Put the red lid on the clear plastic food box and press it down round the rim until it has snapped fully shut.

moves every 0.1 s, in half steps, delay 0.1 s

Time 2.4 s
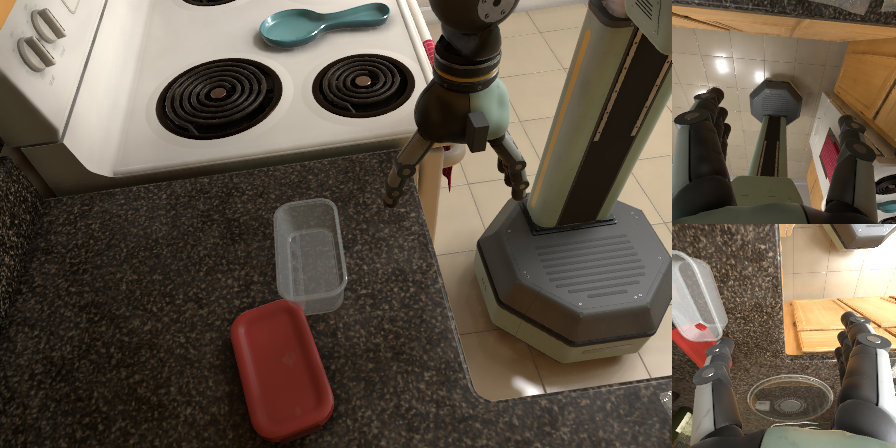C551 R519616349501600496599500517125t500429646i523571647m500571647r477571647e536536427 L653604350500600500401500488126t500576645i523426647m500426647r477426647e707529407

R416518447489492501500t500499499i500501499m500501499r500501499
R415518446489492501500t500500499i500499500m500499500r500499500
R416520449491492501500t500508501i500496501m500496501r500496501
R415522446491492503500t500499499i500501500m500500499r500500499
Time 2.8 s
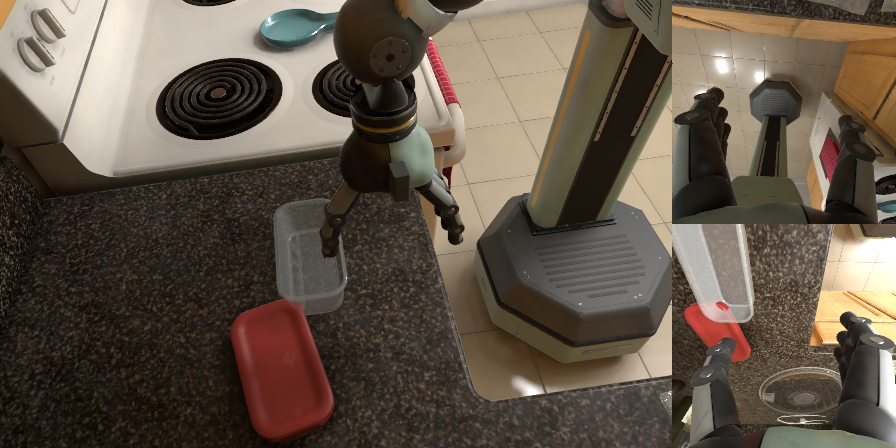C551 R502620339502600490597501522121t500431646i523570647m500570647r477570647e535540418 L653604350500600500401500488126t500576645i523426647m500426647r477426647e707528407

R415520444489492503500t500496498i500501499m500501499r500501499
R415520446489492501500t500493498
R415520446489494501500
R418520449489494501500
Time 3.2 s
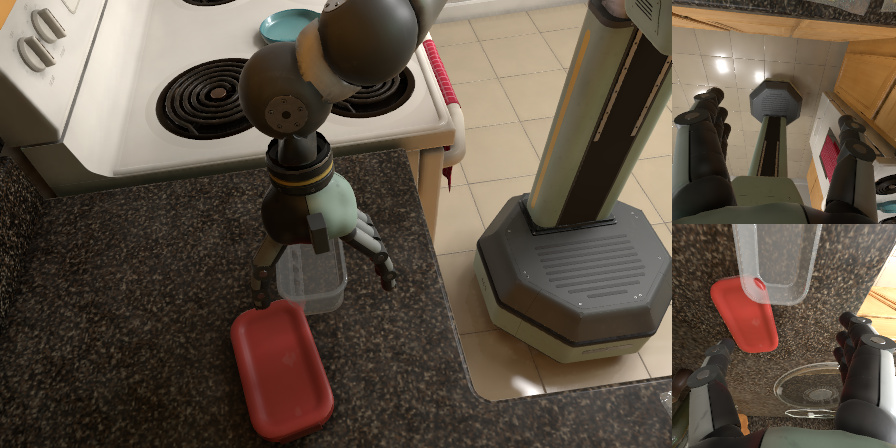C551 R480625325502599484596503529123t500429645i523570647m500570647r477570647e537556397 L653604350500600500401500488126t500576645i523426647m500426647r477426647e707528407

R435516460491494501500e492596449
R456510475e488578473
R480502491496498501500e491548489
hold
